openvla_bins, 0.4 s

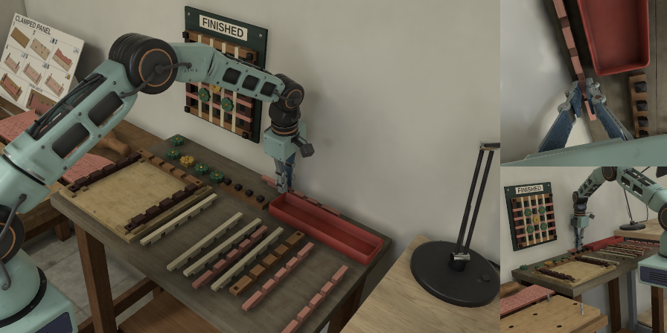R 92 47 1217, 6 75 66, -63 54 -56, 11. Base. Camera 725, 5 -84 -55

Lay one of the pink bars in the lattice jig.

110 100 107 126 127 130 11 128 128 128
